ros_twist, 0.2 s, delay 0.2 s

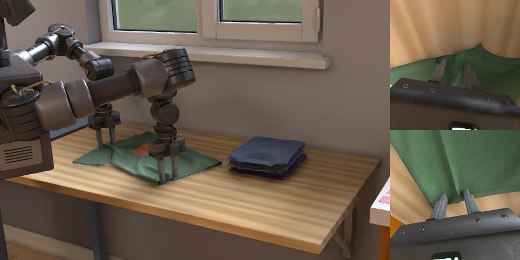R 497 -97 14, 0 0 -100, 99 17 0, 37. L 426 315 14, 0 0 -100, 99 17 0, 39. Base. Camera -130 -1582 662, 42 86 -30, 89 -45 -4

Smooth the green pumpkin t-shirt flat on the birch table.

right_twist: {linear: {x: 0.000, y: 0.000, z: -0.002}, angular: {x: 0.00, y: -0.01, z: -0.01}}
right_gripper: {position: 0.040}
left_twist: {linear: {x: 0.000, y: 0.002, z: 0.000}, angular: {x: -0.01, y: 0.01, z: 0.00}}
left_gripper: {position: 0.039}
cmd_vel: {linear: {x: 0.000, y: 0.000}, angular: {z: 0.00}}
